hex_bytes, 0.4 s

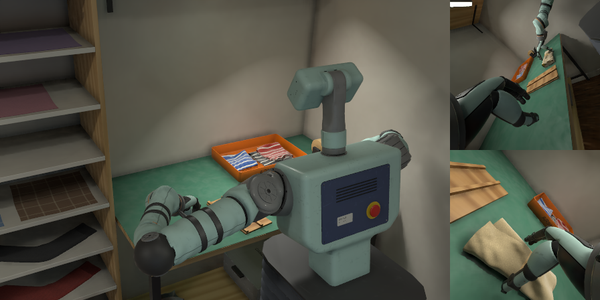R 270 976 1590, 0 100 0, -51 0 86, 81, tips 13 -11 103, 17 86 105, 3 89 106. L -78 871 1295, 13 95 28, -40 31 -86, 30, tips 13 -18 105, 18 -60 106, 4 -60 105. Base. Camera 1013, 1 44 90, 100 -2 0

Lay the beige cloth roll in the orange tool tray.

8077FB8DB8027FE80F000800800800800800800800800800800800800800800800A18800800800800800800800800800800800800
